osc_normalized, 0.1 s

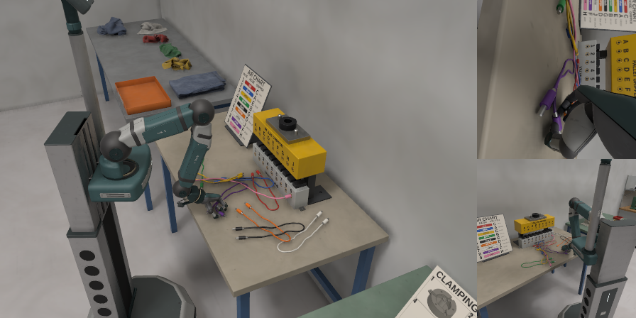R 441 72 821, 53 -39 -75, 57 82 -2, 4, tips 17 32 106, 18 59 107, 7 44 71. Base. Camera 516 -1315 2060, 0 83 -56, 100 -1 -1

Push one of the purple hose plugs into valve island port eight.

[0.000, 0.000, 0.000, 0.000, 0.000, 0.000, 1.00, 0.007, 0.042, -0.029, 0.010, -0.036, -0.029, 0.000, 0.000, 0.000, 0.000, 0.000, 0.000]
